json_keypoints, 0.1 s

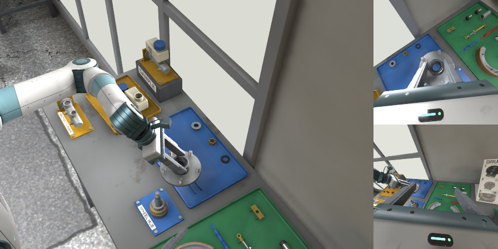R 486 -371 351, 79 44 -43, 30 -89 -35, 128. L 625 -21 158, 50 -24 -83, -44 -90 -1, 53. Camera 301 -598 1130, 33 55 -77, 87 -50 1
{"right": {"points": [391.4, -423.6, 402.3, 463.7, -305.4, 376.3, 508.6, -436.8, 325.1]}, "left": {"points": [564.8, 8.2, 257.7, 609.3, -53.5, 158.0, 641.4, 12.0, 158.4]}}

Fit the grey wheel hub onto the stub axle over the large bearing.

{"right": {"points": [390.5, -423.1, 402.7, 463.1, -305.0, 376.7, 507.8, -436.5, 325.6]}, "left": {"points": [511.3, -8.4, 296.7, 555.6, -69.5, 198.2, 586.2, -14.6, 198.0]}}
